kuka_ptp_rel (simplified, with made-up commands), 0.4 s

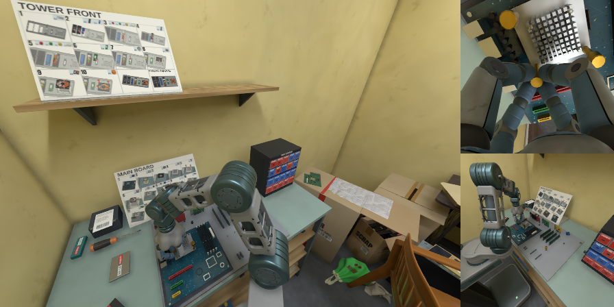R joints 42 -86 17 111 0 52 -161, 442 136 84, 0 0 -100, -91 -41 0, 11, tips 0 -16 157, 15 0 157, 0 14 158, -15 0 158. Torso joints 589. Base. Camera 19 118 738, 76 -44 -48, -50 -87 0

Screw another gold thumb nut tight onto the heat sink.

PTP_REL {A1 -0.89, A2 0.99, A3 -0.57, A4 0.75, A5 -0.16, A6 -0.24, A7 24.20}
GRIP(0.0)
SET_thumb({thumb_x 0.0, thumb_y 3.6, thumb_z -2.7})
SET_index({index_x -6.3, index_y 0.0, index_z -4.9})
SET_middle({middle_x 0.0, middle_y -6.3, middle_z -4.9})
SET_ring({ring_x 6.2, ring_y 0.0, ring_z -5.7})
